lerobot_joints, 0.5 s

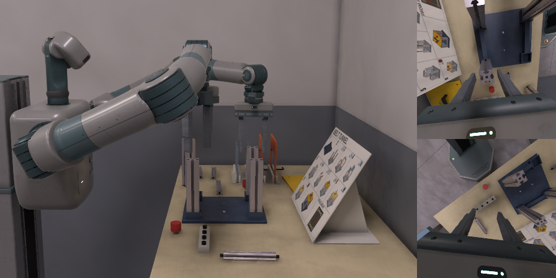R joints 116 30 -81 111 -61 101 -51, 474 -98 277, 0 0 -100, 68 73 0, 64. L joints 119 35 -111 87 113 -88 -43, 654 237 194, -1 1 -100, -100 0 1, 64. Torso joints 552. Base. Camera 519 -1511 580, -1 98 -20, 100 1 0
{"right_j1.pos": 115.6, "right_j2.pos": 29.8, "right_j3.pos": -81.3, "right_j4.pos": 111.5, "right_j5.pos": -61.2, "right_j6.pos": 100.6, "right_j7.pos": -51.1, "right_grip.pos": 50, "left_j1.pos": 118.8, "left_j2.pos": 34.9, "left_j3.pos": -111.2, "left_j4.pos": 86.7, "left_j5.pos": 113.3, "left_j6.pos": -88.4, "left_j7.pos": -43.3, "left_grip.pos": 50, "t1.pos": 552.5, "forward.pos": 0.0, "left.pos": 0.0, "turn_left.pos": 0.0}

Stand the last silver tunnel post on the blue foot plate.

{"right_j1.pos": 115.6, "right_j2.pos": 29.8, "right_j3.pos": -81.3, "right_j4.pos": 111.5, "right_j5.pos": -61.2, "right_j6.pos": 100.6, "right_j7.pos": -51.0, "right_grip.pos": 50, "left_j1.pos": 126.8, "left_j2.pos": 43.8, "left_j3.pos": -111.7, "left_j4.pos": 95.6, "left_j5.pos": 116.0, "left_j6.pos": -93.0, "left_j7.pos": -34.1, "left_grip.pos": 50, "t1.pos": 552.7, "forward.pos": 0.0, "left.pos": 0.0, "turn_left.pos": 0.0}
